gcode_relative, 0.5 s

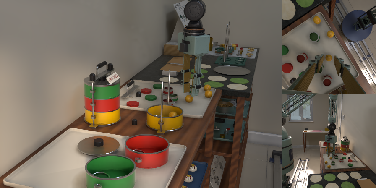R 568 52 66, 0 0 -100, -77 64 0, 48. Camera 265 1656 573, 30 -90 -31, -95 -32 2

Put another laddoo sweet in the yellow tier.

G91 G1 X0.2 Y-0.2 Z-21.2 A-0.1 B0.1 C0.0 S31.6
